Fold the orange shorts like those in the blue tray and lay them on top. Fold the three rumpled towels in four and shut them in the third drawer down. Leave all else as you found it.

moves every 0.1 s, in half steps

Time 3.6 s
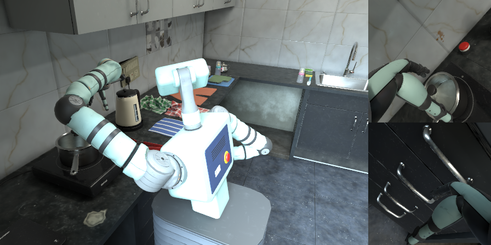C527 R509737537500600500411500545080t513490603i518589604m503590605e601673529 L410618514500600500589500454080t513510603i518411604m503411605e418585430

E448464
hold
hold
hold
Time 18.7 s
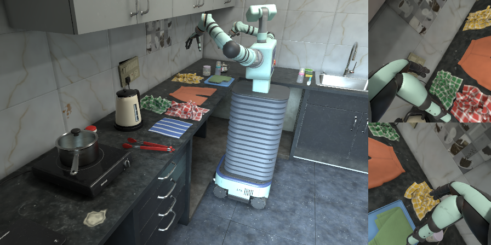C527 R595616841500600500400500505080t513490603i518589604m503590605e689592840 L520588682500600500573500432080t513510603i518411604m503411605e565573605

E601520
E622524
R503496499 E628526
E618524
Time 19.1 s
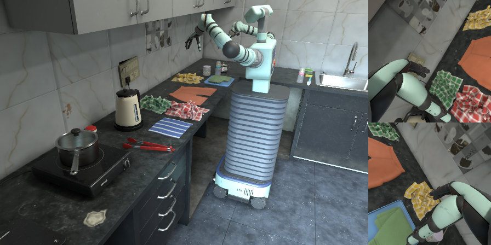C527 R595616841500600500400500505080t513490603i518589604m503590605e689592840 L520588682500600500573500432080t513510603i518411604m503411605e565573605

E593519
E557511
hold
hold
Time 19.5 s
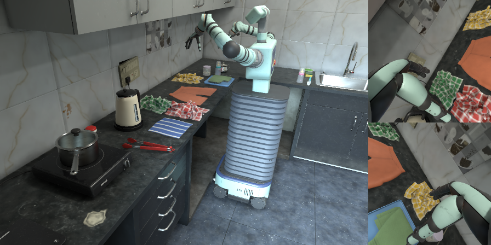C527 R595616841500600500400500505080t513490603i518589604m503590605e689592840 L520588682500600500573500432080t513510603i518411604m503411605e565573605

hold
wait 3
L502498499
R502504499e497510502 L500506500e496510501
R500518500e493528504 L500518500e494524502
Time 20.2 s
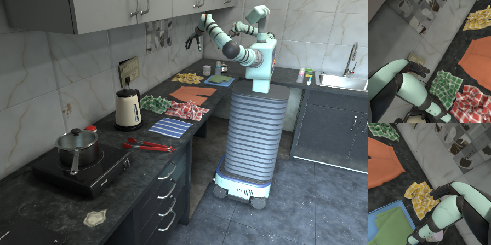C527 R595616841500600500400500505080t513490603i518589604m503590605e689593840 L520589683500600500573500432080t513510603i518411604m503411605e565574605

R499532498499500498500e491546504 L500532500e496534501
R499544498e492556506 L500544500e499540498
R500542500e495552503 L500542500e502536499
R502538499e497552502 L502540499499500498500e502534499
